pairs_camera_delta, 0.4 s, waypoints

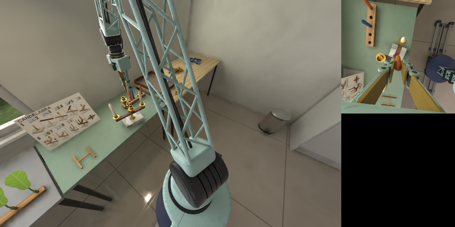R -327 -193 870, -1 67 74, 80 45 -40, 20. Base. Camera 1602, 0 -69 -73

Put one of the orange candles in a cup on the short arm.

position x=+9 y=+42 z=-61 rotation rx=-1.4 ry=+0.5 rz=-0.5 grip=-20 | base forward=+0 left=+0 turn_left=+0.0
